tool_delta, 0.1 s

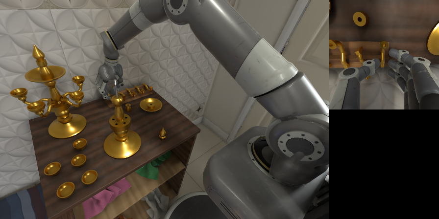R -249 489 713, -19 98 8, -79 -10 -60, 20, tips 0 -22 176, 30 20 178, 0 20 178, -30 21 178. Base. Camera 571, 5 63 77, 100 -8 0

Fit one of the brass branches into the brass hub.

R501498510500500500501t500500500i500500500m500500500r500500500 B500500500
